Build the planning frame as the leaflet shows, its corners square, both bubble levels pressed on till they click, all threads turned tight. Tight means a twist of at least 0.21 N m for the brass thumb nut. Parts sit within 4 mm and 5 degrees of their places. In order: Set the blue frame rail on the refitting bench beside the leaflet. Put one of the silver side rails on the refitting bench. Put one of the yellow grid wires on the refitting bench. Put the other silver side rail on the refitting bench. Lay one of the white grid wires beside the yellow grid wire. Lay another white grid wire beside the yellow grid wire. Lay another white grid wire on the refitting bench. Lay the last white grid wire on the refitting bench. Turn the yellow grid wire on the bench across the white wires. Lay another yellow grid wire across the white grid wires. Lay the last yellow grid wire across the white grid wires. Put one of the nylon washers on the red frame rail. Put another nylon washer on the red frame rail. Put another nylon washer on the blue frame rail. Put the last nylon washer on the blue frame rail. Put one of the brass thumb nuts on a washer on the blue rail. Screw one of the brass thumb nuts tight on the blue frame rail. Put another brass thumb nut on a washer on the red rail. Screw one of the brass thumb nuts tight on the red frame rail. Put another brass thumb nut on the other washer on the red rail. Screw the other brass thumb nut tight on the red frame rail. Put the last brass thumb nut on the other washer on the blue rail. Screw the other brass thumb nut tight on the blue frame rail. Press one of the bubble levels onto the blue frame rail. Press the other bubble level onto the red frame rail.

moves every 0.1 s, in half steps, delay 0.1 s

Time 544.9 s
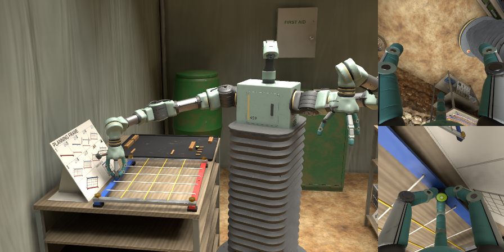C516 R409681686499600499481500598016t500486644i514509645m486508645e457615737 L641610596500600500414500550142t500582647i571459647m429459647e696579626

R501522502
R501518502
R501512502
R501508502
R501504504
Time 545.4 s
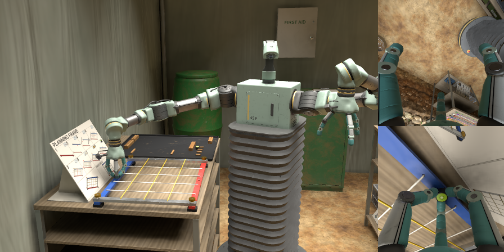C516 R409681686499600500481500598016t500486644i514509645m486508645e457615737 L640610596500600500414500550142t500582647i571459647m429459647e696579626

R501500504
hold
R501500502
hold
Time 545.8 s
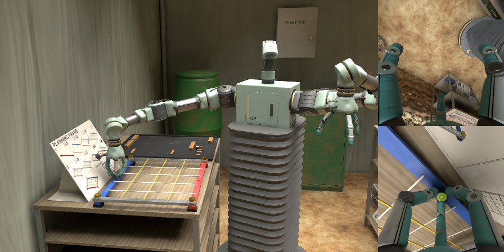C516 R409681686500600500481500598016t500486644i514509645m486508645e457615738 L640610596500600500414500550142t500582647i571459647m429459647e696579626

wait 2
R501498502t500528481i464479469m536479469
R501496502t500523486i469482476m531482476
R501494502t500518491i475485484m525486484
Rt500512495i482489490m518490490
R503492501t500507497i489493495m511494494
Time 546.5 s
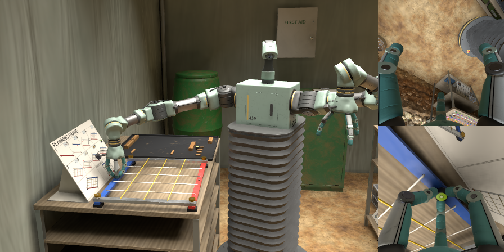C516 R409681686500600500481500598017t500485645i515509645m485508646e457614738 L640609596500600500414500550142t500582647i571459647m429459647e697579626

R503490501t500506498i492495496m509495496
R503490501t500505498i493496497m507496497
R503488501t500504498i494497497m506497497
Rt500503499i495497498m505497498
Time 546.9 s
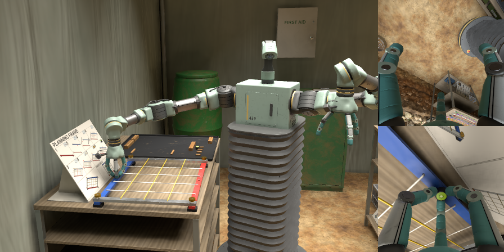C516 R409680686500600500480500598019t500483646i516509646m484509647e457614738 L640609596500600500414500550142t500582647i571459647m429459647e697579626

Ri496498498
Rt500502499i497498498m504498498
R503492501
Ri497498499m504498498
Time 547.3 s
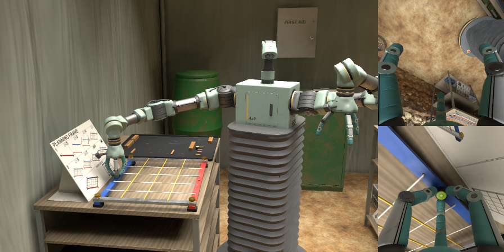C516 R409680686500600500480500598020t500483646i516509646m484509647e457614739 L640609596500600500414500550142t500582647i571459647m429459647e697579626

hold
Rt500501499i499499499m502499499
Rt500500501i500500499m501500500
Rt500498500i501501500m499501500
Rt500497500i502501500m498501500
Rt500496500i504502500m497502500
Rt500495500m496502500
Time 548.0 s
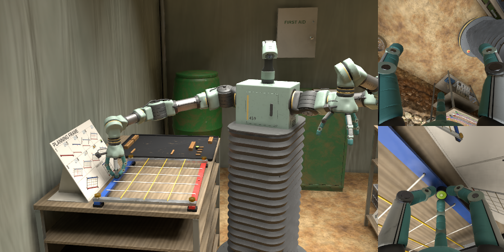C516 R409679686500600500480500598024t500480646i518510646m482510647e457614738 L640609596500600500414500550142t500582647i571459647m429459647e697579626

hold
hold
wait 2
R503492501
R503482501
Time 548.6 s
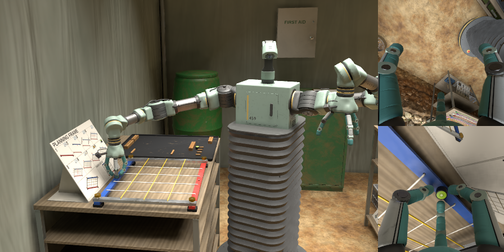C516 R409679686500600500480500598032t500476647i521512646m479512647e457614738 L640609596500600500414500550142t500582647i571459647m429459647e697579626

R501468502t500498500i502501500m499501499
R501456502
R501448504m499501500
R503446503
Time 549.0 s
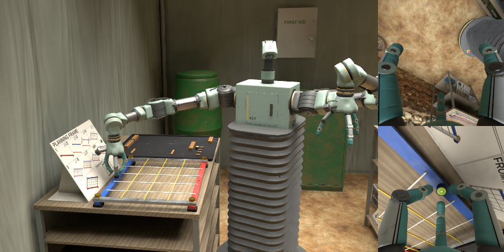C516 R409675686500600500480500598035t500474647i522513646m478512646e456612739 L640609596500600500414500550142t500582647i571459647m429459647e697579626

R503456503
R503472501
hold
hold
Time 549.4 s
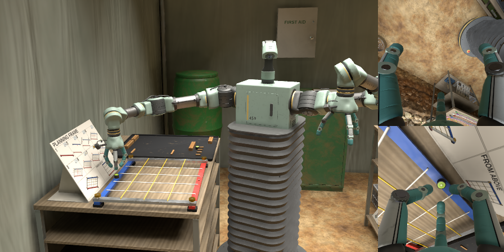C516 R409668686500600500480500598036t500474647i522513646m478513647e456608740 L640609596500600500414500550142t500582647i571459647m429459647e697579626

hold
B500500499
B497504492
B493511478
B488520461
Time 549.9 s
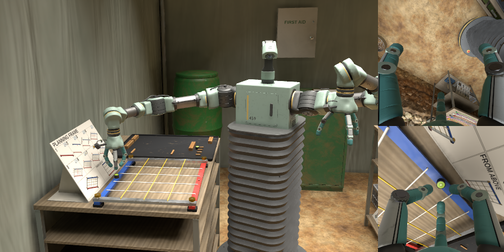C516 R409669687500600500481500598036t500474647i522513646m478513647e456608740 L639609596500600500414500551142t500582647i571459647m429459647e697579626

B484527446
B481533435
B479536428
B479538424
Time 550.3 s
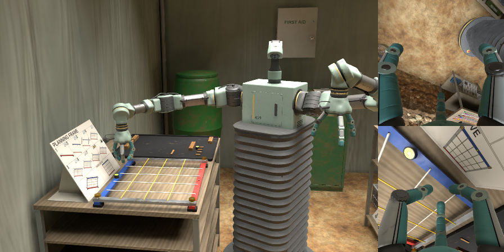C516 R416668714500600500495500600036t500474647i522513646m478513647e470608760 L632609592500600500422500562142t500582647i571459647m429459647e693579613

B479537425
B480535430
B482530440
B486524452
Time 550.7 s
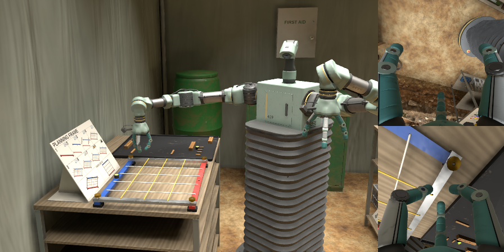C516 R434668751500600500516500599036t500474647i522513646m478513647e496608785 L619609587500600500436500577142t500582647i571459647m429459647e683579595

B491516467
B495508484
hold
hold
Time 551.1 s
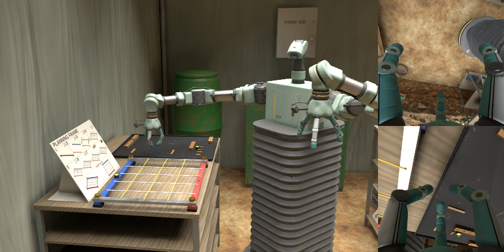C516 R446668768500600500526500597036t500474647i522513646m478513647e511608795 L613610585500600500445500583142t500582647i571459647m429459647e677579587

hold
hold
hold
hold
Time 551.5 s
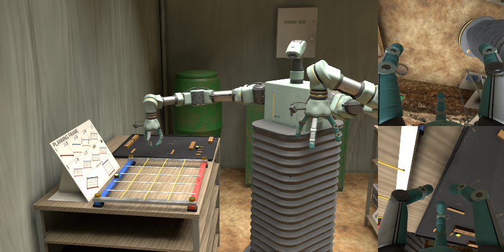C516 R445669768500600500526500597036t500474647i522513646m478513647e511608795 L613609586500600500445500583142t500582647i571459647m429459647e677579587

hold
hold
hold
hold
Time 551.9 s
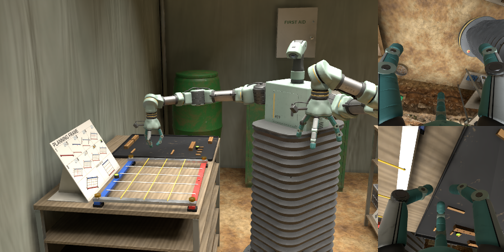C516 R445668768500600500526500597036t500474647i522513646m478513647e511608795 L613609585500600500444500583142t500582647i571459647m429459647e677579587

hold
R523498513500504500500
R545498528500508500500
R574500547500514500500
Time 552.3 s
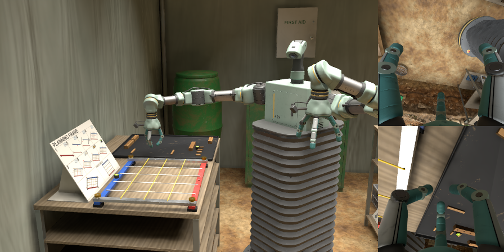C516 R446668768500600500526500596036t500474647i522513646m478513647e511608796 L613609585500600500445500583142t500582647i571459647m429459647e677579587

R595500560500518500500
R613502571500520500500
R623502576500522500500
R630502578499522498500
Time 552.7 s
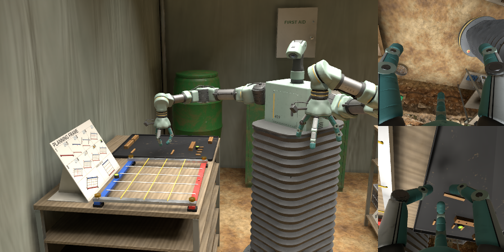C516 R461669778499600500536500593036t500474647i522513646m478513647e520608813 L613609586500600500444500583142t500582647i571459647m429459647e677579587

R631502580499524498500
R633502579499524498500
R631502580499524498500
R630502578500524500500
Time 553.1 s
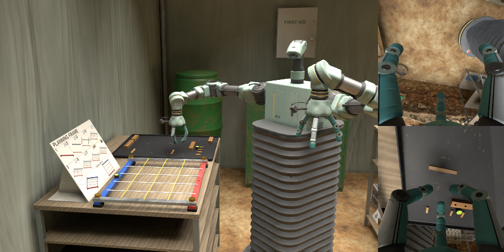C516 R482670791499600501548500588036t500474647i522513646m478513647e535603832 L613609585500600500444500583142t500582647i571459647m429459647e677579587

R626506577499524498500
R613512569499522498500
R596520557497518499500
R570526540498512501500e557476528
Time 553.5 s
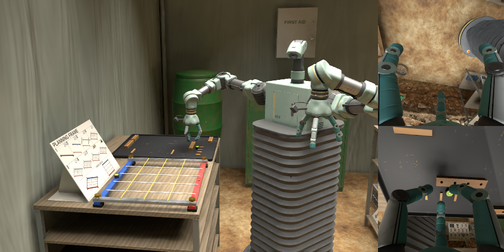C516 R502671802500600500559500581036t500474647i522513646m478513647e552592844 L613609585500600500444500583142t500582647i571459647m429459647e677579587

R547528529500508500500
R526520515
hold
hold
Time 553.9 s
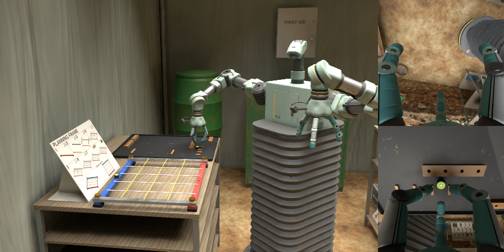C516 R509676807500600500562500578036t500474647i522513646m478513647e560589848 L613609585500600500444500583142t500582647i571459647m429459647e677579587

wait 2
R500510500t500502499i498499499m503498499
R498524501t500509497i489494496m512493495
R498538501t500503499i497498499m504498498
R498542501t500509497i489493495m511494495
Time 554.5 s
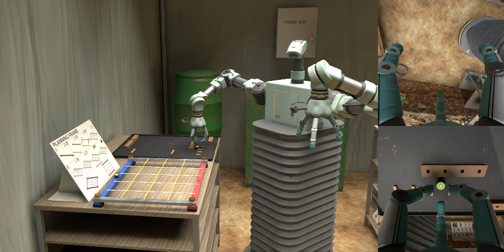C516 R509678807500600500562500578023t500479645i517510644m484509644e558590847 L613609585500600500445500583142t500582647i571459647m429459647e677579587

R498538501t500497502i504502503m495503503
R500530500i505503503
R500518500
hold
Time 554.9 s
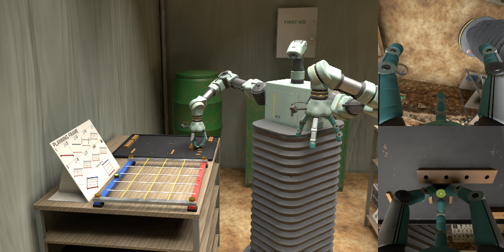C516 R509684807500600500562500578025t500479646i518510646m483510646e556591846 L613609585500600500445500583142t500582647i571459647m429459647e677579587

hold
Rt500504500i496498500m504498500
Rt500505500m505497500
Rt500505500i495497500
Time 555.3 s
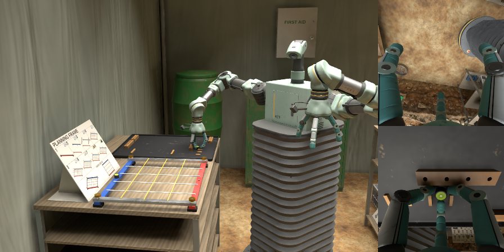C516 R509685807500600500562500578029t500478647i520511647m481511647e556592846 L613609585500600500445500583142t500582647i571459647m429459647e677579587

Rt500505500i495497500m505497500
Rt500501499i499499499m502499499
Rt500508496i489494494m511493494
Rt500516492i480488487m520488487
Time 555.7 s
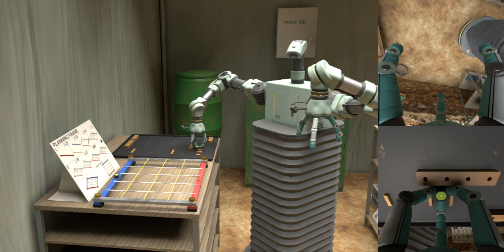C516 R509685807500600500562500578021t500482647i516509647m484509647e556592846 L613609585500600500444500583142t500582647i571459647m429459647e677579587

Rt500521488i474485482m526485481
R502496499t500520489i475486483m525486482
R502490499m525486483
R502480499
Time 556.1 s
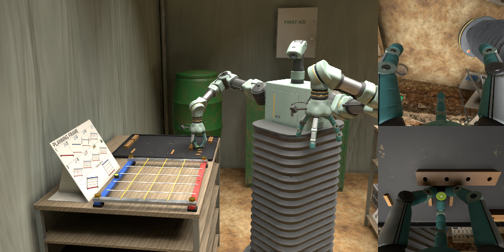C516 R509685807500600500562500578017t500484646i515509646m486508646e556592846 L613609585500600500444500583142t500582647i571459647m429459647e677579587

R503464501
R503448501
R503434501
R502426499
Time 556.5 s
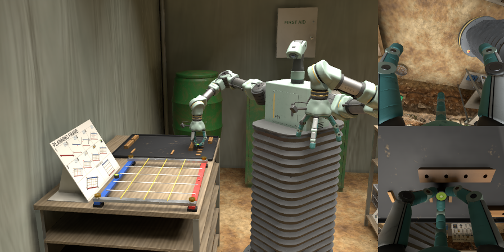C516 R509681807500600500562500578017t500484646i515509646m486508646e557590847 L613609585500600500444500583142t500582647i571459647m429459647e677579587

R502426499
R503436501
R503456501
hold
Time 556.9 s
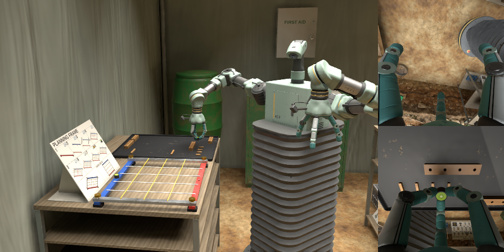C516 R509670807500600500562500578017t500484646i515509646m486508646e561587848 L613609585500600500444500583142t500582647i571459647m429459647e677579587

hold
hold
Ri475485483m525487484
hold
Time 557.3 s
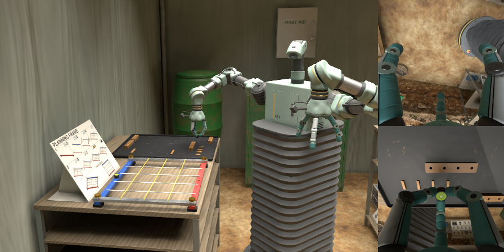C516 R509667807500600500562500578017t500484646i515509646m486508646e562586848 L613609585500600500444500583142t500582647i571459647m429459647e677579587

hold
hold
R500498500
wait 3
R502498474
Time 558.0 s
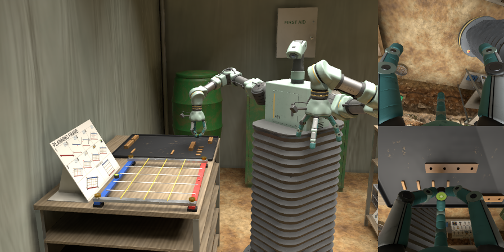C516 R508667807500600500562500578017t500484646i515509646m486508646e561586848 L613609585500600500445500583142t500582647i571459647m429459647e677579587

R504498446
R503498406
R504498381
R503498358
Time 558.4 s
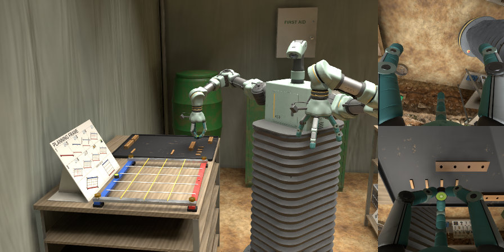C516 R508667798500600500562500578017t500484646i515509646m486508646e557588847 L613609585500600500444500583142t500582647i571459647m429459647e677579587

R503498346
R503496339
R502496337498500501500e384578401
R502496337e388574387
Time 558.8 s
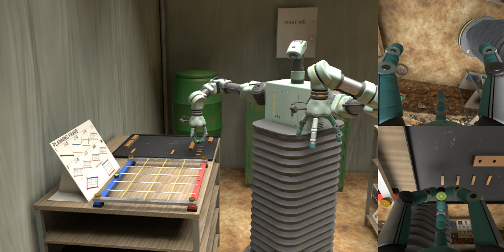C516 R508667773500600501562500578017t500484646i515509646m486508646e541599837 L613609585500600500445500583142t500582647i571459647m429459647e677579587

R504496337e391562371
R504496337
R504498337
R502498337
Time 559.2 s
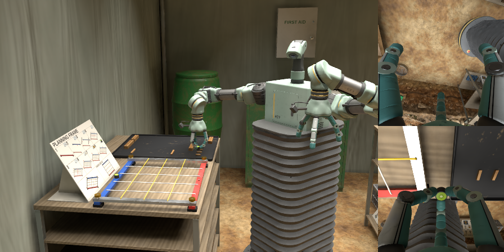C516 R508667747500600500562500578017t500484646i515509646m486508646e524610819 L613609585500600500444500583142t500582647i571459647m429459647e677579587

R504498337500498500500
R504496337
R504496337498498501500
R504496337
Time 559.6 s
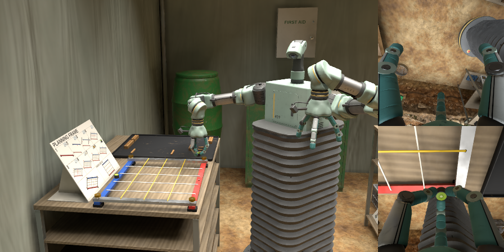C516 R508667720500600500562499579017t500484646i515509646m486508646e511615793 L613610585500600500445500583142t500582647i571459647m429459647e677579587

R503498339
R503498341
R503502346m525488484
R502508363
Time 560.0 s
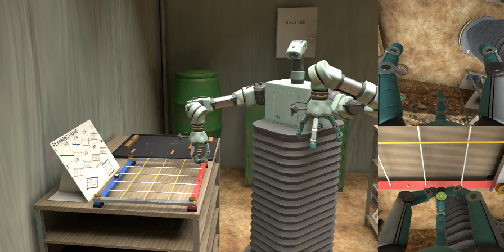C516 R508667694500600500562500579017t500484646i515509646m486508646e507617767 L613610585500600500444500583142t500582647i571459647m429459647e677579587

R503516386
R501522420
R501526451
R501520477
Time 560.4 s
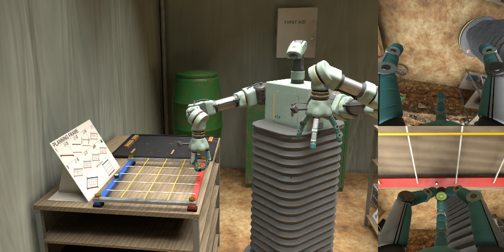C516 R508670675500600500562500579017t500484646i515509646m486508646e509617747 L613610585500600500444500583142t500582647i571459647m429459647e677579587

hold
hold
hold
hold
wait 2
